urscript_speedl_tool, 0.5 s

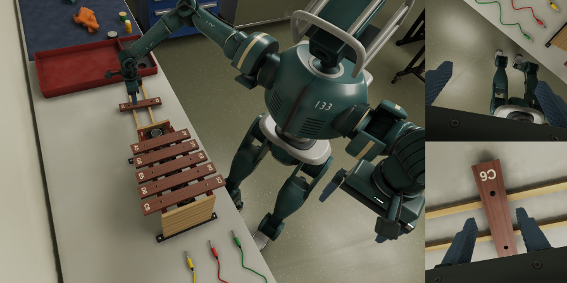R -259 959 927, 0 100 1, -34 -1 94, 52. L 321 506 218, 0 100 0, -76 0 65, 110. Base. Camera 1029, 8 80 59, 100 -10 0

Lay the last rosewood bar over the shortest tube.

speedl(in_tool([-0.015, 0.001, 0.063, 0.00, 0.00, 0.00]), a=5) # right
rq_move(134) # right
speedl(in_tool([0.000, 0.000, 0.000, 0.00, 0.00, 0.00]), a=5) # left
rq_move(0) # left
set_base([0.000, 0.000, 0.000])
